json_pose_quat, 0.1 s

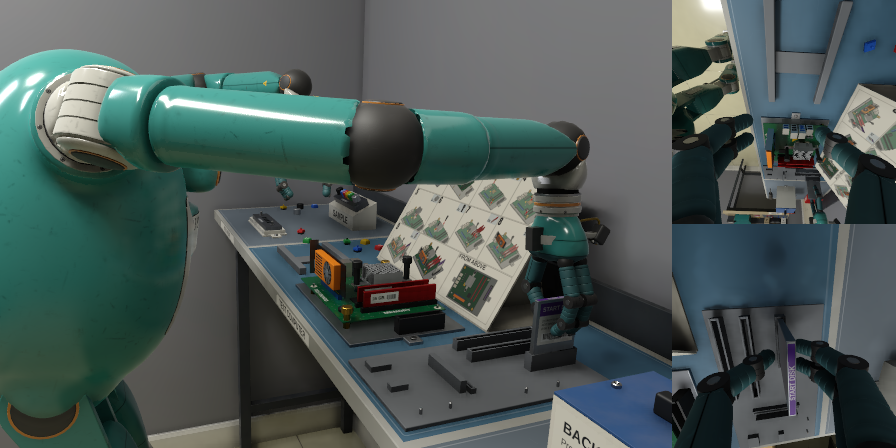R 583 -395 921, 0 -12 -99, 1 -99 12, 19, tips 0 -19 145, 12 18 146, -12 18 147. L 407 166 1013, 0 -38 -93, 100 0 0, 68, tips 0 43 145, 12 -42 147, -12 -42 147. Base. Camera 45 -966 1223, 35 91 -23, 94 -35 2
{"right": {"position": [0.583, -0.395, 0.921], "rotation": [0.062, 0.998, 0.004, -0.002], "gripper": 0.019, "thumb": [0.000, -0.019, 0.145], "index": [0.012, 0.018, 0.146], "middle": [-0.012, 0.018, 0.147]}, "left": {"position": [0.407, 0.166, 1.013], "rotation": [0.137, 0.695, 0.693, -0.137], "gripper": 0.068, "thumb": [0.000, 0.043, 0.145], "index": [0.012, -0.042, 0.147], "middle": [-0.012, -0.042, 0.147]}, "base": [0.000, 0.000, 0.000]}

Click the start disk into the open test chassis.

{"right": {"position": [0.583, -0.395, 0.910], "rotation": [0.062, 0.998, 0.004, -0.001], "thumb": [0.000, -0.018, 0.145], "middle": [-0.012, 0.017, 0.147]}, "left": {"middle": [-0.012, -0.043, 0.147]}}
